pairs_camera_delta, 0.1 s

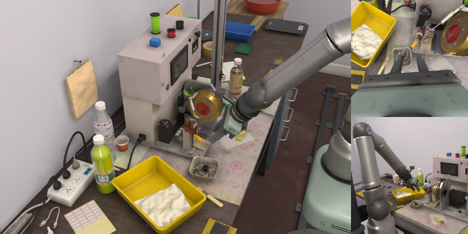R 124 55 1195, -50 51 69, 26 -67 69, 37. Camera 923, -2 -80 -60

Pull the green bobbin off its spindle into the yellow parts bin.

position x=-2 y=-43 z=+5 rotation rx=-0.2 ry=-0.8 rz=+4.4
